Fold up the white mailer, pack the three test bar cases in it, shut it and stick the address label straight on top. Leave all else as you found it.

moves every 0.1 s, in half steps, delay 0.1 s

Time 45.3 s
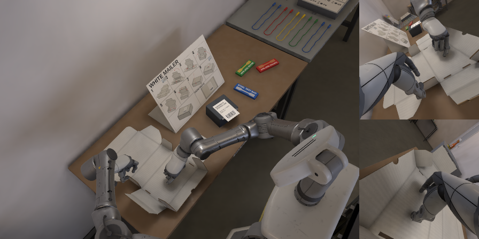C555 R472842409482597513441500419042t512511634i514590634m507547578r489544570e577804448 L426826404507600494438500421009t517468622i518431623m507453580r489456571e437747314

L501548498
L501530498
hold
hold
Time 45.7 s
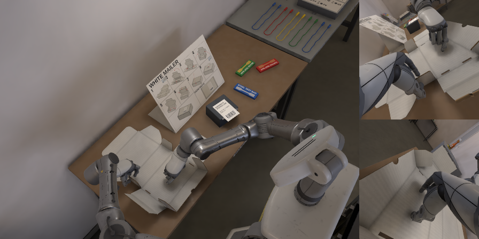C555 R472842409482597513441500419042t512511634i514590634m507547578r489544570e577804448 L426834404508600494438500421009t517468622i518431623m507453580r489456571e439754316

Lt500499500i499501500
Lt501495500i500504500
hold
Lt501495500i501504500
Lt501495500i501504500
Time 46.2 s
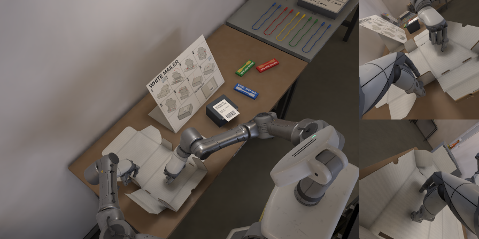C555 R472842409482597513441500419042t512511634i514590634m507547578r489544570e577804448 L426834404507600494438500421003t517463622i518434623m507453580r489456571e439754316

L500500500t501495500i501504500
Lt501495500i500504500
Lt501495500i500504500
Lt501495500i500504500
